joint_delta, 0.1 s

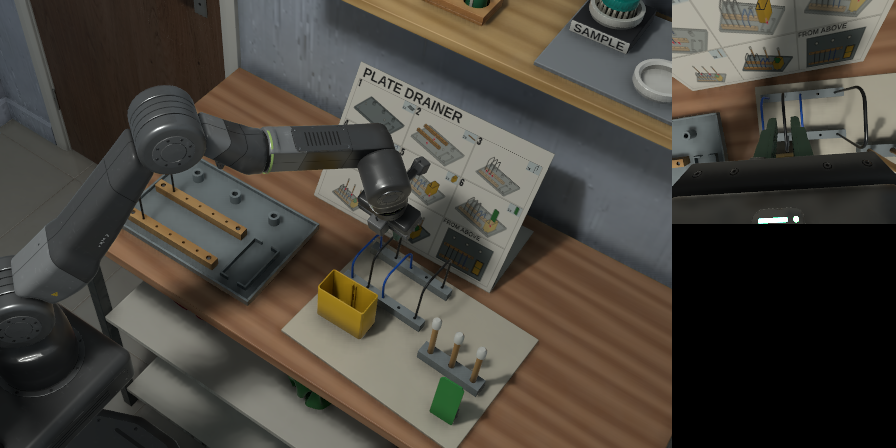R joints 37 49 54 15 63 -37, 600 -419 171, 33 4 -94, -8 -99 -7, 17. Torso joints 482. Base. Camera -339 -870 1429, 54 33 -77, 56 -83 4

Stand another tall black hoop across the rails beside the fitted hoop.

R499497505500497500500 B500500500
